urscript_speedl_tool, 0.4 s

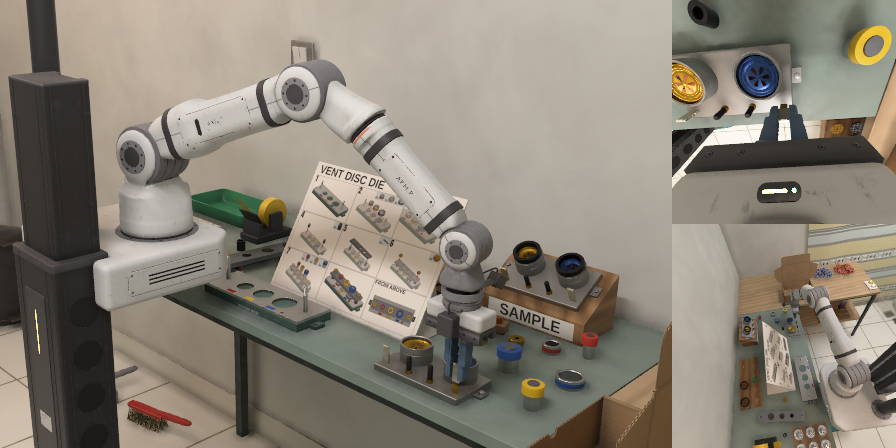R 214 684 1337, -1 100 0, 71 1 -70, 14. Base. Camera 740, 0 30 95, 100 -2 0

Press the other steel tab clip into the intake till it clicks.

speedl(in_tool([-0.003, 0.000, 0.007, 0.00, 0.00, 0.00]), a=5)
rq_move(255)
set_base([0.000, 0.000, 0.000])
